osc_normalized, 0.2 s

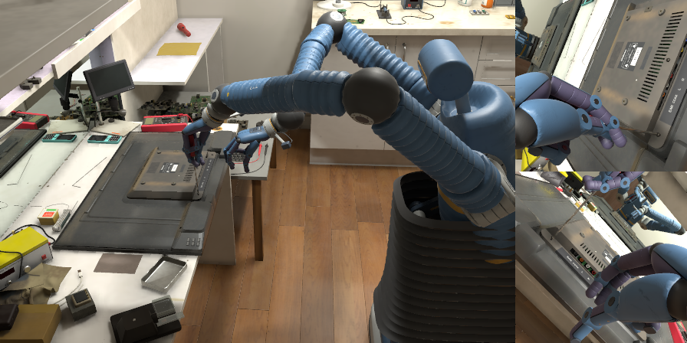R 766 -16 87, 34 5 -94, 93 13 34, 35, tips 15 17 144, 24 66 142, 7 66 142, -8 32 70. L 869 111 173, 6 17 -98, -91 40 1, 0, tips 17 -51 143, 24 -36 140, 6 -46 142, -9 -36 58. Camera 533 1428 952, 10 -85 -52, -99 -10 -3

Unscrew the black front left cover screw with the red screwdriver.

[0.003, 0.002, -0.005, 0.000, 0.000, -0.001, 0.41, 0.000, 0.000, 0.000, 0.000, 0.000, 0.000, 0.000, 0.000, 0.000, 0.000, 0.000, 0.000, -0.011, -0.032, -0.001, 0.000, 0.010, 0.394, 1.00, 0.000, 0.000, 0.000, 0.000, 0.000, 0.000, 0.000, 0.000, 0.000, 0.000, 0.000, 0.000]
